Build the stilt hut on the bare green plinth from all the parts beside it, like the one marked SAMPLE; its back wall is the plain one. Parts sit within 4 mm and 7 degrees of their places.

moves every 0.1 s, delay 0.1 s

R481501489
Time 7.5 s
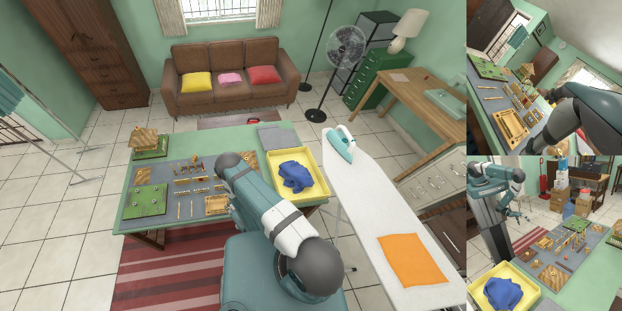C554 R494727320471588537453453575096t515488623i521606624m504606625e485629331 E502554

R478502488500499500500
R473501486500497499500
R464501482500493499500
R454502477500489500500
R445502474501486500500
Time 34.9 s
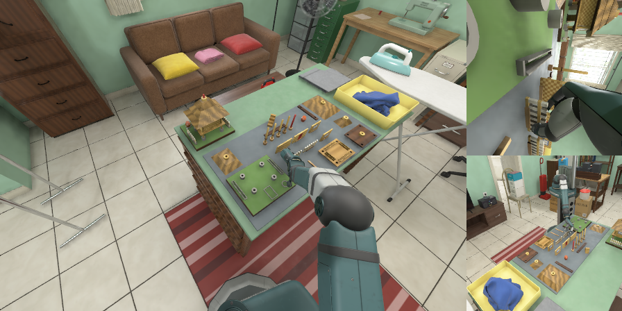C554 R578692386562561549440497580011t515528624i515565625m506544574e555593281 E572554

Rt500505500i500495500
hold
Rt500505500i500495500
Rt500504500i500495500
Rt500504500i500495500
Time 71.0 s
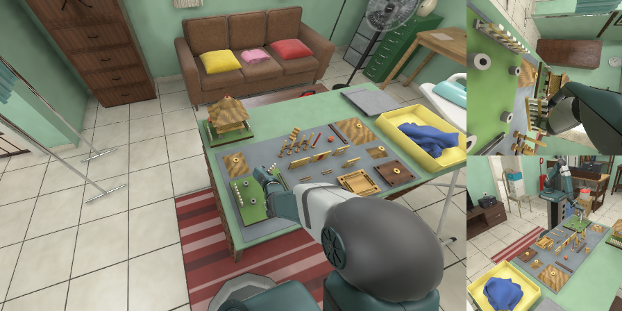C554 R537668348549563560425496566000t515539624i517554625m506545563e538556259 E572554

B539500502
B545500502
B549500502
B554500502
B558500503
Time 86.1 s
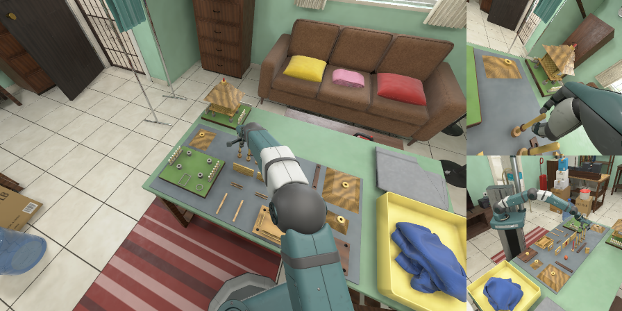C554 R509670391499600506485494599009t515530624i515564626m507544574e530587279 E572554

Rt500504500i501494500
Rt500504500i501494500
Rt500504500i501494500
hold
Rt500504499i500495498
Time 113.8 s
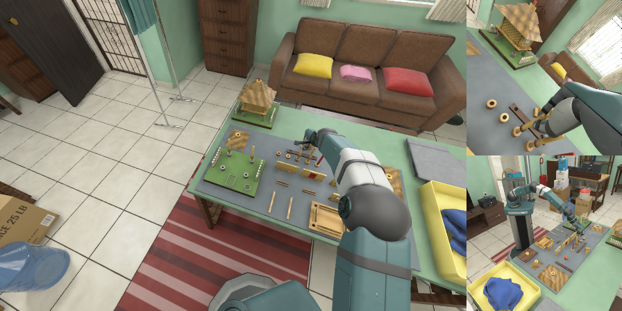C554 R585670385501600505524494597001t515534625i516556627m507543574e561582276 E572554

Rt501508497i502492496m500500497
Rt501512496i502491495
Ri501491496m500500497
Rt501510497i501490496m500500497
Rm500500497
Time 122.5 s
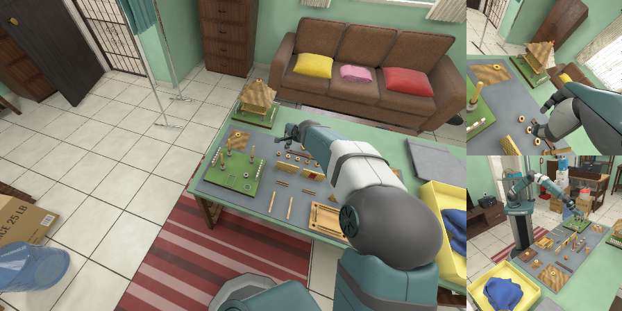C554 R560654377501600505513495599015t515526624i515568626m506543574e551564267 E572554

R559505505501509500500
R557504505501508499500
R553506505500507499500
R541511504500506500500
R528515502500504500500
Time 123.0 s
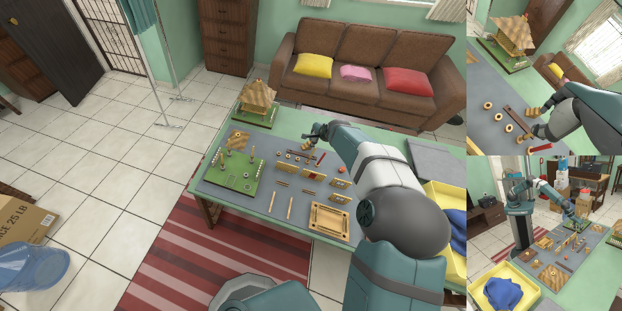C554 R589656380501600505527495596015t515526624i515568626m506543574e562572270 E572554

R515516501
R506514500
R501510500501500500500
R500505499
hold
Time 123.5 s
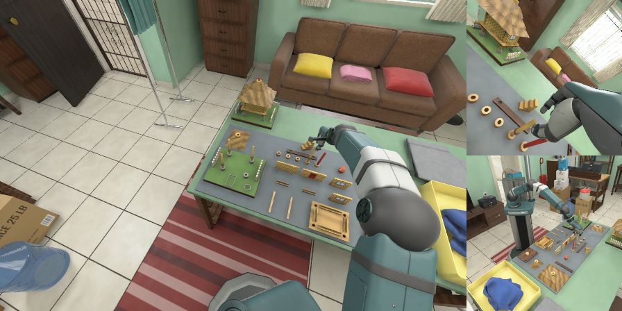C554 R596662380502600505531495595015t515526624i515568626m506543574e565577272 E572554

hold
hold
R500505500
R500510499
R500515499500500500500
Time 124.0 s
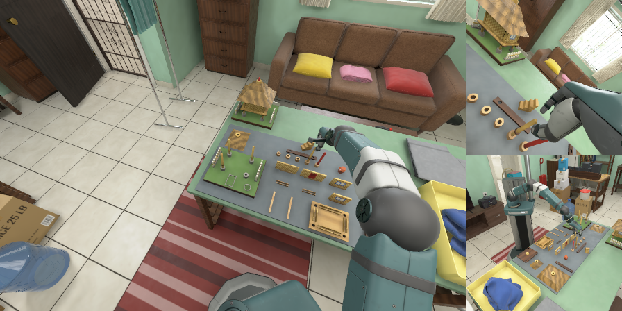C554 R596663380502600505531494595015t515526624i515568626m506543574e565577272 E572554

R500518499
R500516500
R500512500
hold
hold
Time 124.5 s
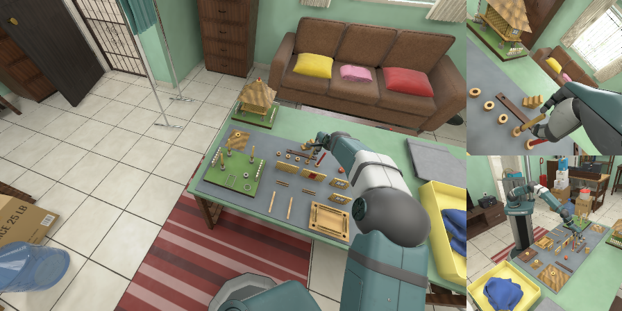C554 R596670380502600505531494595015t515526624i515568626m506543574e566581274 E572554

hold
Rt500505500i500494500
hold
Rt500505500i500493500
Rt500505500i500493500
Rt500504500i500493500
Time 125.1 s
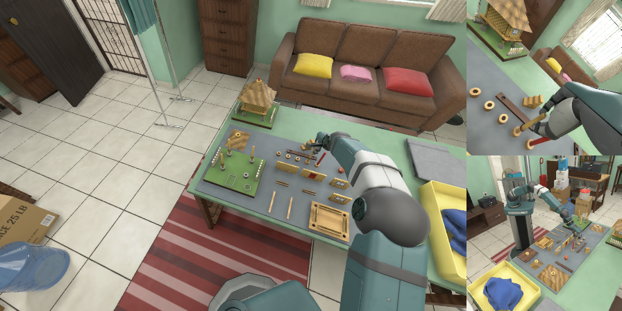C554 R596670380502600505531494595007t515531624i516562626m506543574e566581274 E572554

Rt500505500i501493500
Rt500505500i501493499
Rt500501500i501496499
Rt500505498i501493497m500500499
R500502500t501509496i502490496m500500497
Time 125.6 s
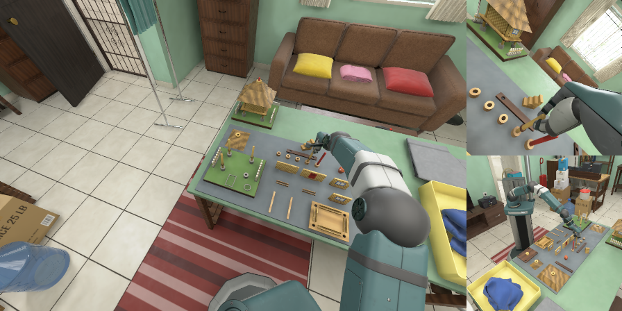C554 R596670380502600505531494595001t515533625i516555626m506543574e566581274 E572554

Rt502512496i502489496
Rm500500497
Rm500500497
Rm500500497
Rm500500497
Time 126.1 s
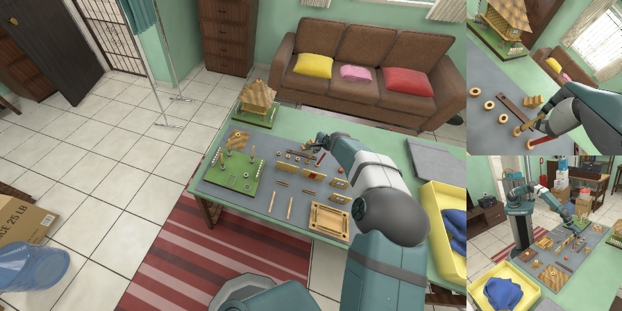C554 R596670380502600505531494595000t515535624i517554626m506544569e566581274 E572554

hold
Rm500500497
R500497499
R500492499m500500497
R498482499
R495471499
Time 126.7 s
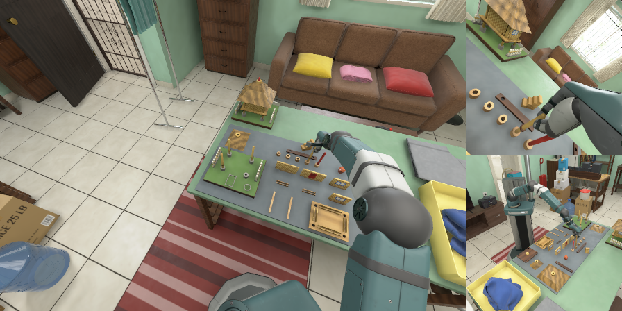C554 R596668380502600505531494595000t515535624i517554626m506544565e566580273 E572554

R485467496500498500500m500501498
R471470492500496500500
R458477488500494500500
R450481486500493500500
R446484485499492500500
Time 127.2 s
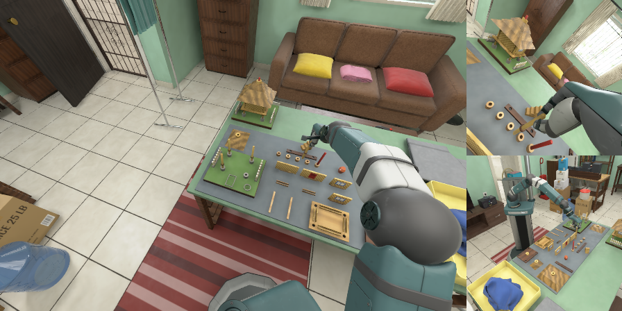C554 R583653376502600506525493597000t515535624i517554626m506545563e560568268 E572554

R445487485499492500500
R444490485499491500500
R442493484499491500500
R442496484500491500500
R441499485500491501500
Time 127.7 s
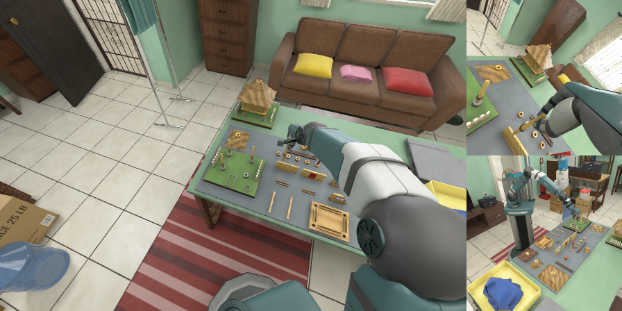C554 R555647368501600506509494599000t515535624i517554626m506545562e549557260 E572554

R442501485499490500500
R441503484499490500500
R443506484500490500500
R446511485500491501500
R456517488500493501500
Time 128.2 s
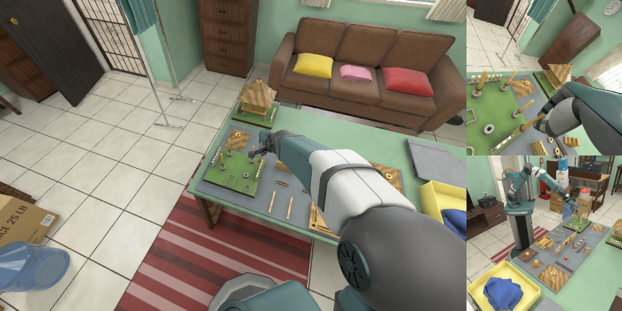C554 R527648361500600506492494599000t515535624i517554626m506545562e539552255 E572554

R469521492499495500500
R482521496500497500500
R491518498
R497513499
R499507500500500500500t503511497
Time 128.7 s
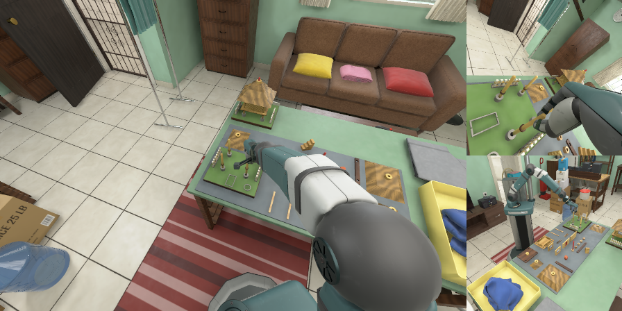C554 R516658357499600506486494599000t515535624i517554626m506545562e534554257 E572554

R500503500
hold
hold
R500502500
R500503500
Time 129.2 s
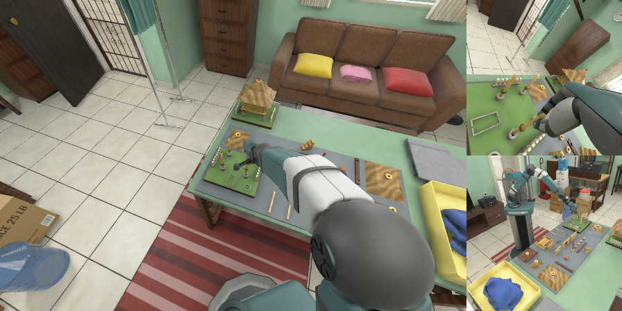C554 R516659358499600506485494599000t516535624i517554626m506545562e534555258 E572554

R500505499
R501505499
R501506500
R500505500
R500505500
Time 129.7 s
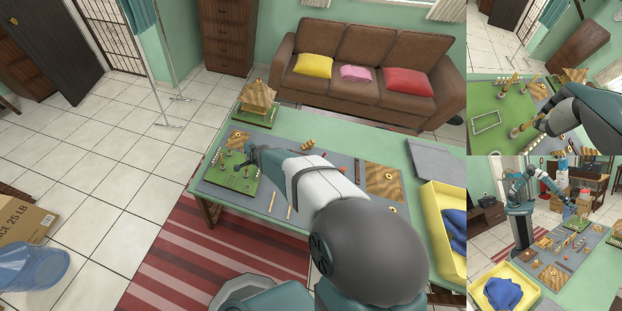C554 R516660358499600506486494599000t516535624i517554626m506545562e534556259 E572554

hold
hold
R500503500
R500500499
R500498499
R500497500
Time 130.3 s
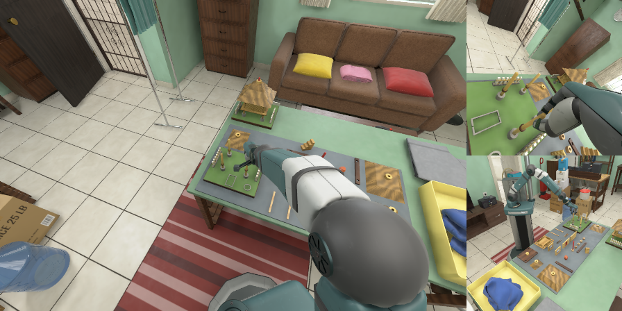C554 R516660357499600506486494599000t516535624i517554626m506545562e534555258 E572554

hold
R500499500
hold
hold
hold
R501502500501500500500
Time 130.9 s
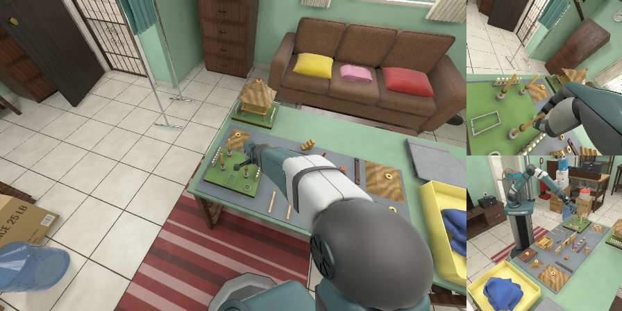C554 R516659358499600506486494599000t516535624i517554626m506545562e534555258 E572554

R501502500501499499500
R501504500
R501505500
R500505500
R500504500
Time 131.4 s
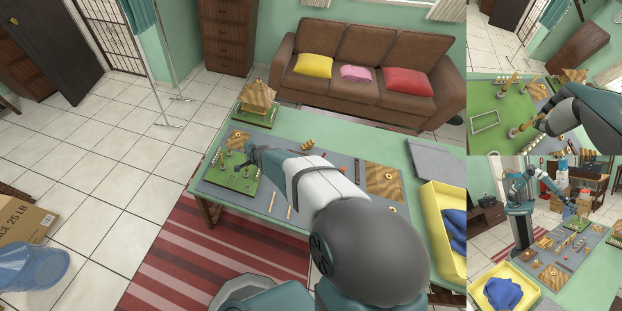C554 R516661358500600507485493599000t516535624i517554626m506545562e534556258 E572554

hold
hold
hold
R500504499
R500507499
R500510500
